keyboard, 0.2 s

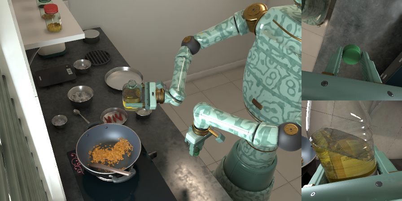R -59 828 954, -100 1 -6, -5 -49 87, 70. L 230 944 766, 0 100 0, -77 0 -64, 35. Camera 1107, 3 66 75, 100 -5 0

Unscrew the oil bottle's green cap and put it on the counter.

R> a17 r5 s5 i8 e1 j1 x4 L> d1 f47 s2 x6
